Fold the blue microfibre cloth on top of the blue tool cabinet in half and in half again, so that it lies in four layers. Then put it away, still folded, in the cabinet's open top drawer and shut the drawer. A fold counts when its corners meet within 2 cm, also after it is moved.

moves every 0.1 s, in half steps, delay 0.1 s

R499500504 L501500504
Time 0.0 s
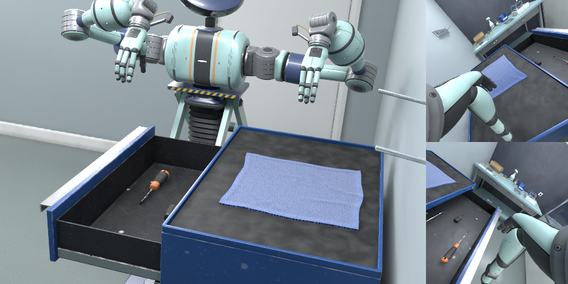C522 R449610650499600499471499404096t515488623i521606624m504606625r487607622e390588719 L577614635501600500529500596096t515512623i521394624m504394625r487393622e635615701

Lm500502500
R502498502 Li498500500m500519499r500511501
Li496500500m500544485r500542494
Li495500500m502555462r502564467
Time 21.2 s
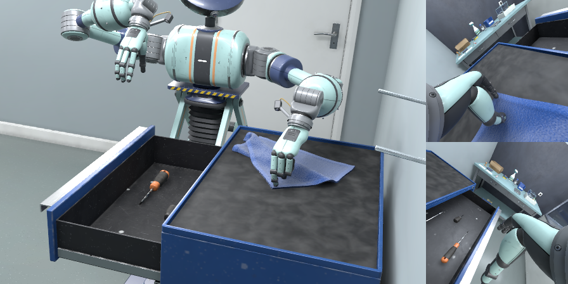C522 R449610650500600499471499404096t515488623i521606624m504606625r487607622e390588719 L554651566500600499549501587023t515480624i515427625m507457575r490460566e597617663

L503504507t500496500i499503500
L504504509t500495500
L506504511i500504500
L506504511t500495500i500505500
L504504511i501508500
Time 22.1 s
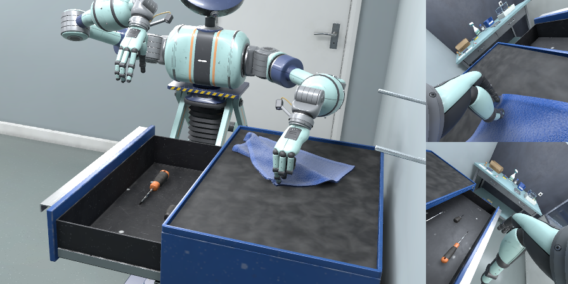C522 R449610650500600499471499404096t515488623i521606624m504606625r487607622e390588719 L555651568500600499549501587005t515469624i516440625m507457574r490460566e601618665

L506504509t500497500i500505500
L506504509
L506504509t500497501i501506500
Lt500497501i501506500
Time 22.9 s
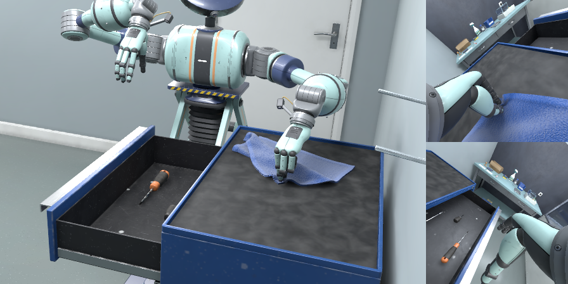C522 R449610650500600499471499404096t515488623i521606624m504606625r487607622e390588719 L556651569499600498549502587000t515463625i516446626m507457575r490460566e602618666

L505488505t501491497i502510497m500500499
L509476508502502500500t502486495i503516495m500500497r500500497
L510464510t502482494i503519493
L510460512m500500497
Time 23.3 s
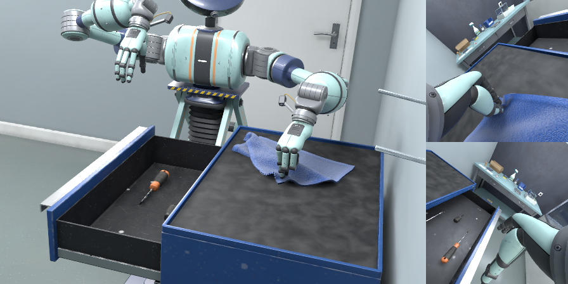C522 R449610650499600499471499404096t515488623i521606624m504606625r487607622e390588719 L557648570499600499549501587000t516463625i518448626m507457573r490460564e602617666

L508462510t500481493m500500497r500500497
L507468507m500500497
L505480507t503485495m500500497r500500497
Lm500500497r500499497
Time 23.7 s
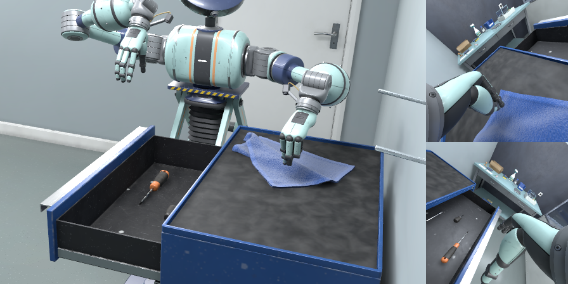C522 R449610650499600499471499404096t515488623i521606624m504606625r487607622e390588719 L558641571499600499549501587000t512454622i522457623m507457569r490460561e603614666

L499496504m500500497
Lt503505502i494493502m500500497r500499498
L499498504m500500501r500500501
Lt504504502i495494502m500500505r500500504
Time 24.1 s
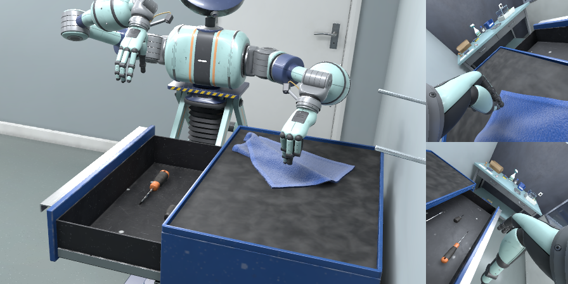C522 R449610650500600499471499404096t515488623i521606624m504606625r487607622e390588719 L558641571499600499550501587000t510454623i520454624m507456565r490459558e603614666

Li499496501m500500506r500501505
L499500504t506507502i499490503r500500504
L498500502t506519502i498479503m500500503r500500503
L494500499t506522501i498474502m500500503r500500503
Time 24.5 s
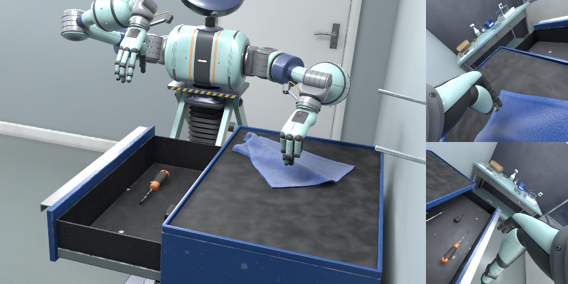C522 R449610650499600499471499404096t515488623i521606624m504606625r487607622e390588719 L558641571499600499550501587000t512462625i517444627m507457572r490459564e602614666

L494500499t502522499i499480499
L492500497t501514499i500486497
L492502497
L491502496t501502500i499497499
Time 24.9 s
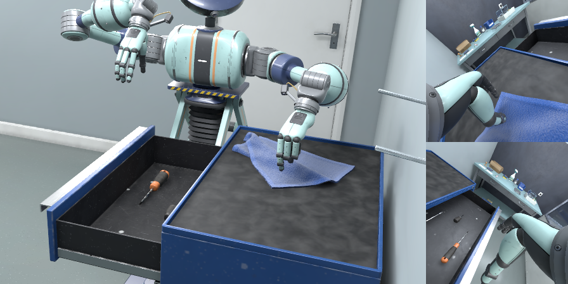C522 R449610650499600499471499404096t515488623i521606624m504606625r487607622e390588719 L557642569499600499550501587029t514484624i516423625m507457574r490460566e600614665

L491502496
L492502497
L492502499
L494502499
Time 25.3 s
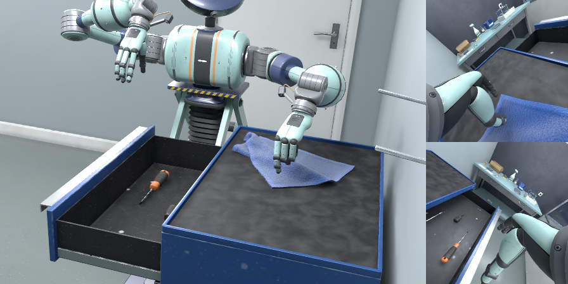C522 R449610650500600499471499404096t515488623i521606624m504606625r487607622e390588719 L555643567499600500550501587029t515484624i515423625m507457574r490460566e598614663

L496500499
L496500501
L496500501
L499516504
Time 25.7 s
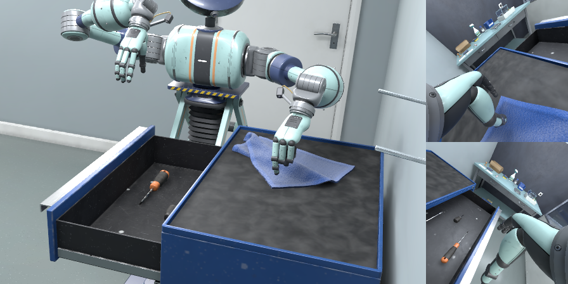C522 R449610650500600499471499404096t515488623i521606624m504606625r487607622e390588719 L554643566499600500550501587029t515484624i515423625m507457574r490460566e596614663

L501532504
L501540504
L501538504
L501524506
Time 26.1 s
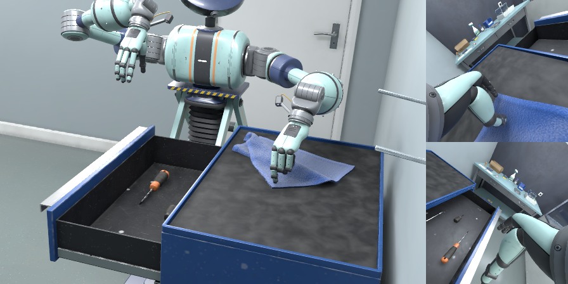C522 R449610650499600499471499404096t515488623i521606624m504606625r487607622e390588719 L554650566499600500550501587029t515484624i515423625m507457574r490460566e597617663

hold
hold
L499502504
hold
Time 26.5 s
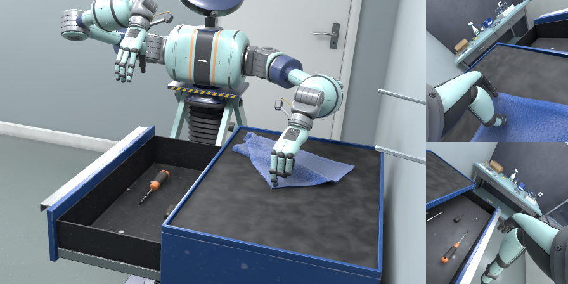C522 R449610650500600499471499404096t515488623i521606624m504606625r487607622e390588719 L554651566499600499549501587029t515483624i515422625m507457574r490460566e598618663

Lt500498500i500501500
L503504507t500496500i500504500
L504504509t501495500
L504504511t501489499i501510499m500500497r500500498
L504504511t501485498i502514498r500500497
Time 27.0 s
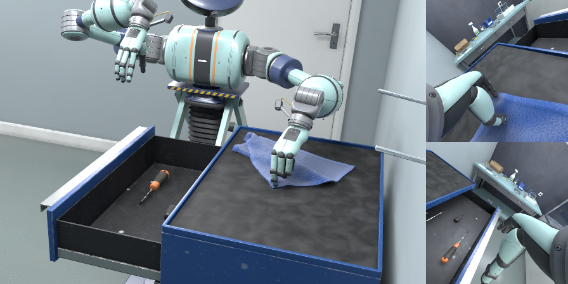C522 R449610650500600499471499404096t515488623i521606624m504606625r487607622e390588719 L554651567499600499550501587025t515481624i515425625m507457574r490460566e598619664

L504504511t501486497i502513497m500500497
L504504511t501489498i501510498m500500497r500500497
L504504511t500492498i500507499m500500497r500500497
L504502511m500500497
